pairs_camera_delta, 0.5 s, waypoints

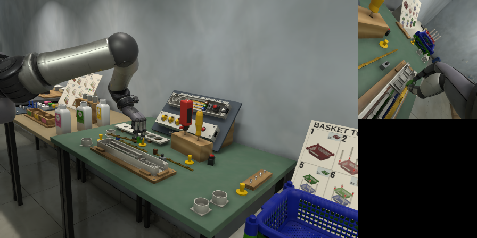R -146 64 961, 2 98 20, 75 12 -65, 5, tips 13 26 104, 13 51 105, 6 38 53, -9 36 47. Base. Camera 433, 5 -96 -26

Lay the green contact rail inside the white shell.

position x=-2 y=+23 z=+6 rotation rx=-2.9 ry=+1.9 rz=-1.5 grip=-5 thumb thumb_x=+1 thumb_y=+12 thumb_z=-4 index index_x=+2 index_y=-11 index_z=-4 middle middle_x=+0 middle_y=+0 middle_z=+0 ring ring_x=+0 ring_y=+0 ring_z=+0 | base forward=+0 left=+0 turn_left=+0.0
